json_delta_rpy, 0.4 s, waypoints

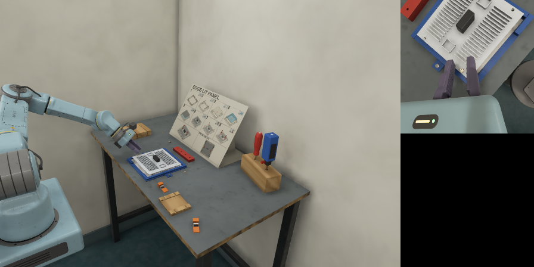R 521 255 859, 54 -53 -66, -67 -74 5, 22. Base. Camera 71 -796 1481, 55 72 -43, 81 -59 4

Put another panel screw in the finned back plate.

{"arm": {"position": {"x": 54.0, "y": -91.3, "z": 15.4}, "rotation": {"roll": 16.1, "pitch": 19.7, "yaw": 14.2}}, "base": {"forward": 0.0, "left": 0.1, "turn_left": 0.0}}
